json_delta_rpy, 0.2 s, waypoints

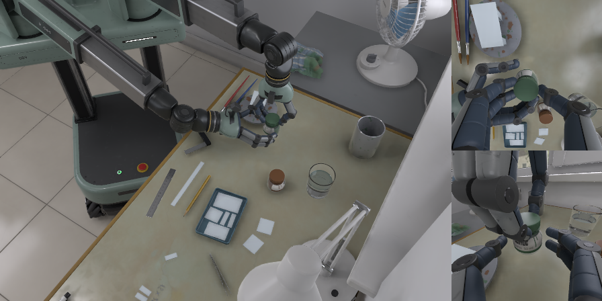R 547 462 80, 12 96 -26, 99 -13 0, 62, tips 0 -41 145, 12 39 146, -12 39 146. L 549 471 118, 0 1 -100, 60 80 1, 31, tips 0 25 145, 12 -23 147, -12 -23 146. Camera 1259 185 1018, -57 12 -81, 22 97 -1

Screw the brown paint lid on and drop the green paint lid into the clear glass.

{"right": {"position": {"x": -0.3, "y": -0.2, "z": 0.2}, "grip": 0.50, "thumb": {"thumb_x": 0.0, "thumb_y": -0.4, "thumb_z": 0.9}, "index": {"index_x": 0.0, "index_y": -0.6, "index_z": 0.0}, "middle": {"middle_x": 0.0, "middle_y": -0.2, "middle_z": 0.1}}, "left": {"position": {"x": -0.1, "y": -3.1, "z": 0.5}, "rotation": {"roll": -0.1, "pitch": 0.0, "yaw": 0.0}, "grip": 0.13, "thumb": {"thumb_x": 0.0, "thumb_y": -16.6, "thumb_z": -5.8}, "index": {"index_x": 0.0, "index_y": 13.8, "index_z": -4.8}, "middle": {"middle_x": 0.0, "middle_y": 11.7, "middle_z": -3.8}}}
